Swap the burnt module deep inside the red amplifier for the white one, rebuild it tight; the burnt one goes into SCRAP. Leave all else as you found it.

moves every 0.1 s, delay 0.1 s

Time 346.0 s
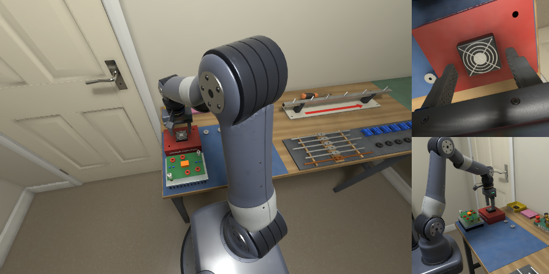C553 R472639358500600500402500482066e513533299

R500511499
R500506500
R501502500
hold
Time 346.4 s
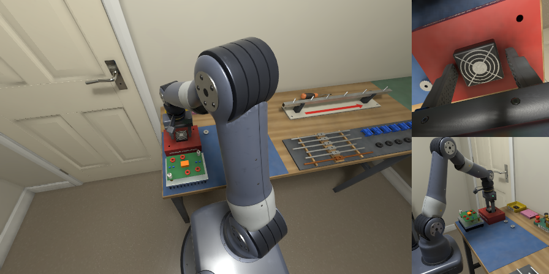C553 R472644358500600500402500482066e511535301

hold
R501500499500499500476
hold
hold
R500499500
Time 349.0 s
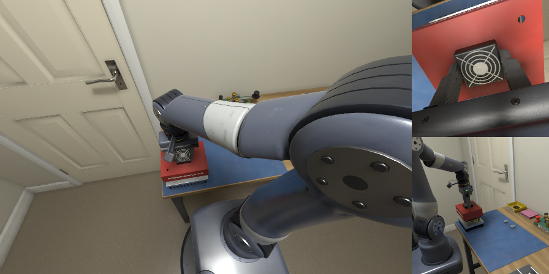C553 R480624321500600500402500482051e533525268

R501509500
R501504500
hold
hold
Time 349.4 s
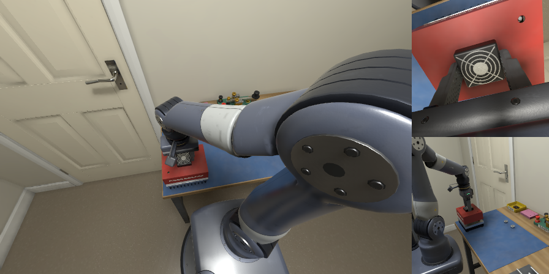C553 R480630321500600500402500482051e531525270

hold
hold
hold
R501499501
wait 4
R501500500
R501502500
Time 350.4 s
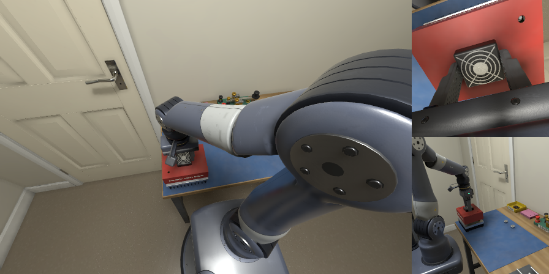C553 R480630321500600500402500482051e531525270

R500504500
R500504500
R501505500
R501505500
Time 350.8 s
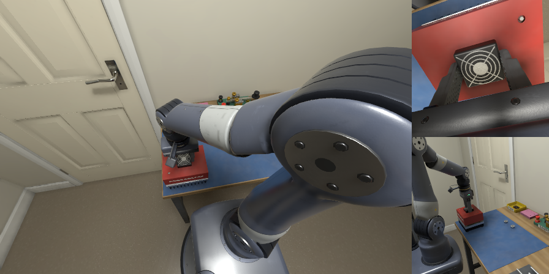C553 R480632321500600500402500482051e530525271

R501505500
R500504499
R501499500
hold
hold
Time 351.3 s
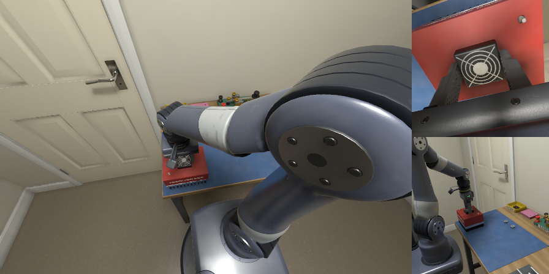C553 R480633321500600500402500482051e529525272

hold
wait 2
R500499500500500500510
R500500500500500500508
hold
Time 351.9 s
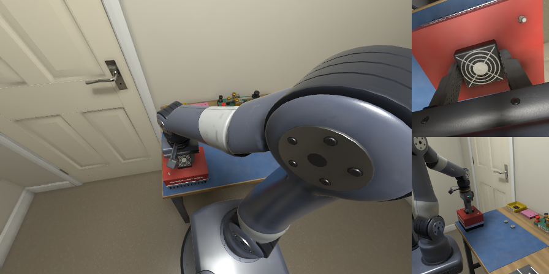C553 R480633321500600500402500482056e529525272

hold
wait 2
R501488500500499500500
R502478502500495500479
R506480512500480500500
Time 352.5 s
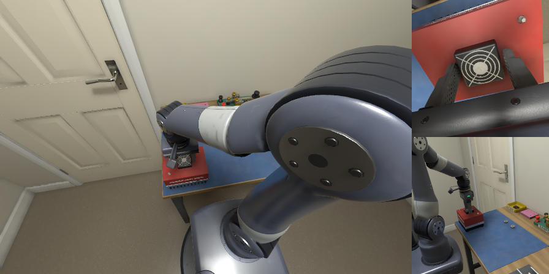C553 R480632321500600500402500481059e530525271

R510489524499465500500
R514499537499461500500
R518507545500464500500
R519512547500467500500
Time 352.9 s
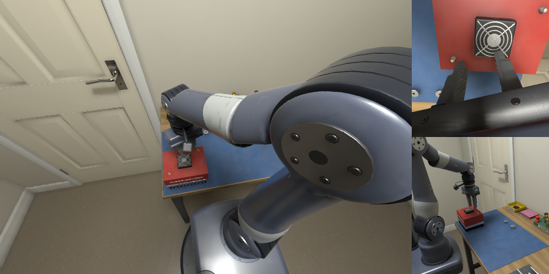C553 R483626328500600500414500448038e529525273

R519515546500470499500
R518518546501472499500
R518520546501472500500
R518522544500471500500
